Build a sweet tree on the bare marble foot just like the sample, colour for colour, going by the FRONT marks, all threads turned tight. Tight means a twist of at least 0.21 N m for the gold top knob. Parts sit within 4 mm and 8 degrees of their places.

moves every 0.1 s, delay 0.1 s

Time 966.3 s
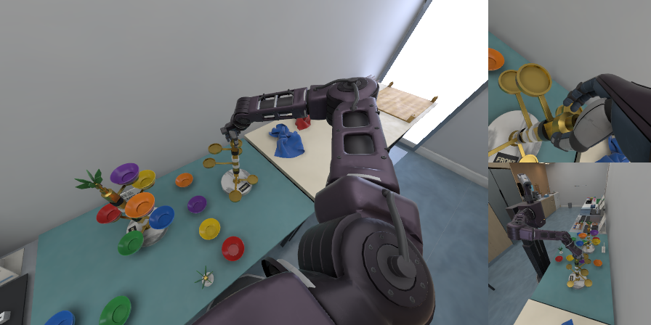C549 R488613376505600492449509586038t513515604i520565605m505566605r492534555l482533550e556545331 E464549

R503500498500472500500l500500501
R503500497500461501500i500501500m500501500
R503500498500454501500
R501499498500450501500
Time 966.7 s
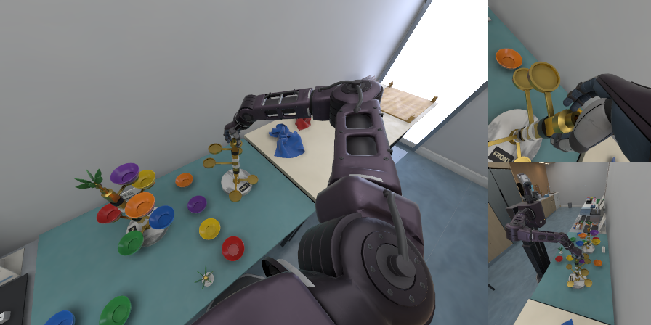C549 R489613375507600494426509567040t513513604i520566605m505565605r492534556l482533550e559547331 E464549

R500499498500448500500
R499499498500445500500
R499500498500445501500
R499500497500453501500
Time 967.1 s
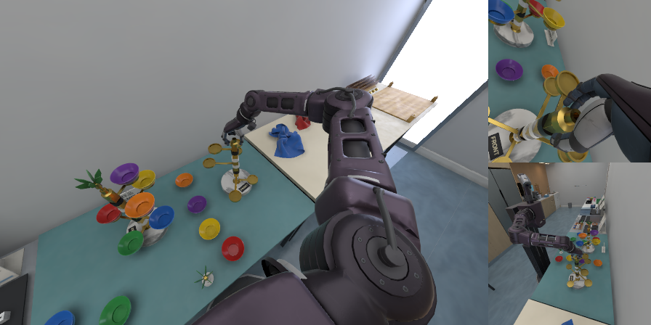C549 R490613375509600499401509508040t513513604i520566605m505566605r492534556l482533550e555552332 E464549

R499499497501464501500
R500499498501479500500
hold
hold
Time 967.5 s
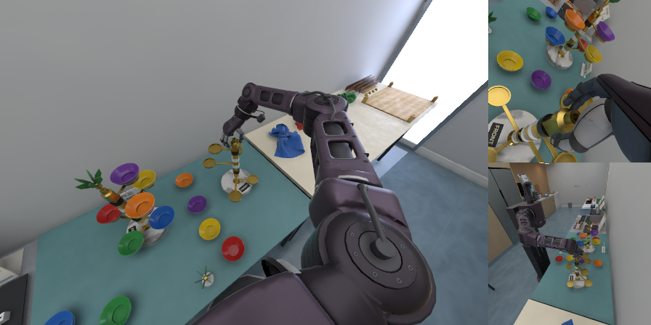C549 R490613375507600503409508459040t513513604i520566605m505566605r492534556l482533550e546556334 E464549

R500499498
hold
hold
Rt500511500i500489500m500489500
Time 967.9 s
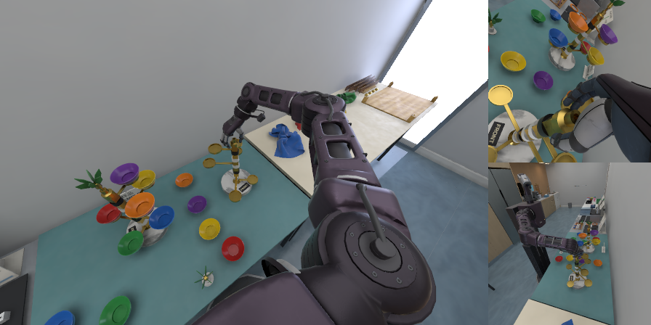C549 R490613375508600503409508459040t513513604i520566605m505566605r492534556l482533550e546556334 E464549

Rt500506500i500497500m500498500r500500499l500500499
R500499499t500503500i500497500m500497500
Rt500499500i500495500m500495500
Ri500495500m500495500
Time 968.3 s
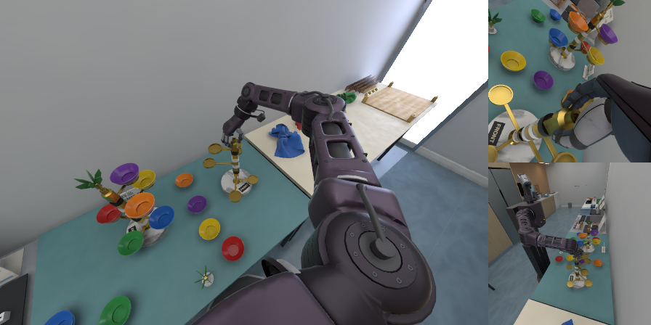C549 R490613375508600503409508459030t513518605i520560605m505561605r492534555l482533550e546556334 E464549

Rt500499500i500495500m500495500l500500501
Rt500509498i499497499m500498499l501500500
Rt501518496i499494498m499495498r500500498l501500498
Rt502524493i499491497m499491496
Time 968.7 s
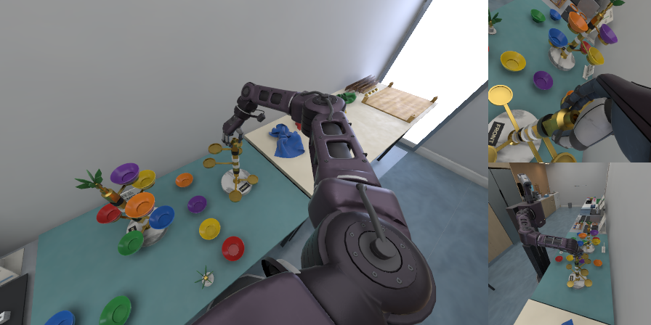C549 R490613375508600503409508459025t513519604i520556605m505557605r492534555l482533549e546556335 E464549

Rt501515496i499493498m500494497r500500497
Rt500514497l500500498
Rr500500498
R499499498500503500500m500494498r500500498l500500498
R499499499500509500500e506494499
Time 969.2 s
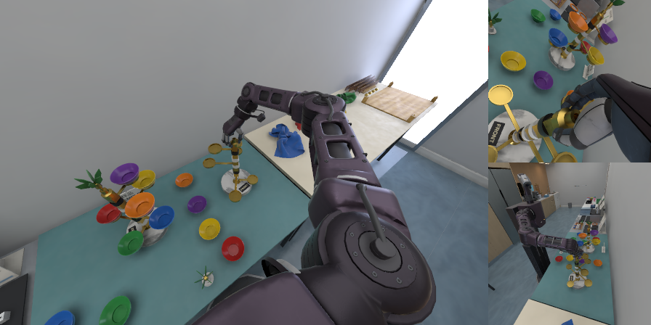C549 R490613375508600503409508459024t513520604i520556605m505557605r492534551l482533546e546556334 E464549

R499499499500515500500r500500498l500501498
R499499499500518500500
R499499499500519500500t502515496m499493498r500501498l500501498
R499499500500519500500
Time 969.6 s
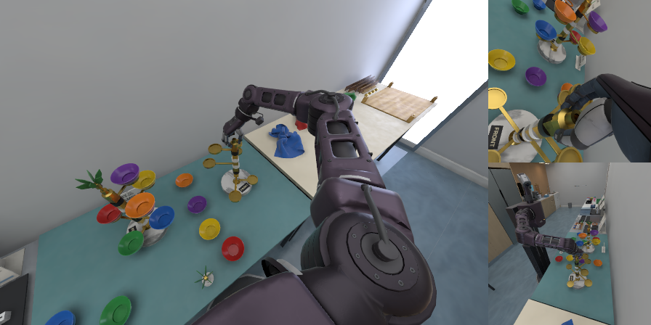C549 R490614375508600501403508476024t510520604i520555605m506558605r492534549l482534544e549554334 E464549

R499499500501519500500t505518495i499493498m499491497l500501499
R499499500501519500500t506520494i499492497m500490496r499501499
R499499500500519500500t506521494i498491497
R499499500500519500500
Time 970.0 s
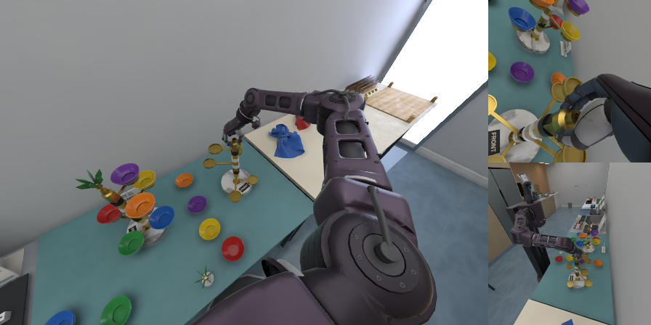C549 R490614375509600500400509500023t510521604i521555605m506558605r492535548l482535543e554553333 E464549

R499499500500519500500t507520494r500501499
R499499501501519500500
R499499502501517500500t510520494m498489496
R499499502501513500500
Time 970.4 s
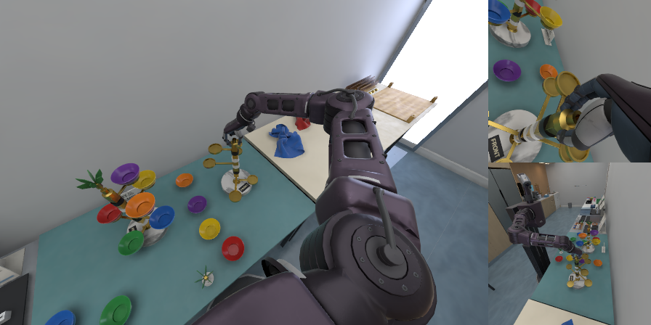C549 R490614375508600498403509523023t507521604i520554604m506558605r491536547l482535543e557552332 E464549

R499500500500498500500t512521494i498494498
hold
Rt514521493m499488496
hold
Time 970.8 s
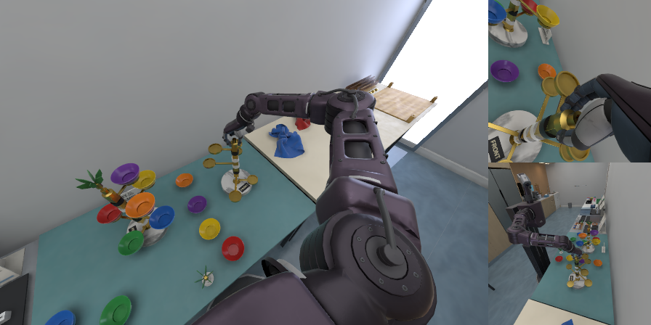C549 R489614375508600497403508523023t508521604i520553604m505558605r492536547l482535543e558552331 E464549

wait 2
Rt509516496i499495499m500491497
Rt503506499i500498499m500497499
Rt500499500i500501500m500501500
Rt500497500i500503500m499503500
Rt500496500i500505500m499505500
Rt502488499i500516500m500513500r500500503l500498502
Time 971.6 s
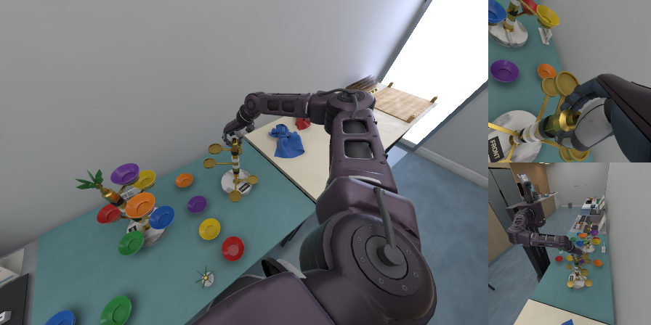C549 R489614375508600498403508523027t509518604i520555605m505560605r492536547l482535543e558552331 E464549

Rt503489500i499516500m500509500r500499503l501498503
Rt502494500i499510500r500498506l500499504
Rr500500503
Rt501501500r500500503l500500502
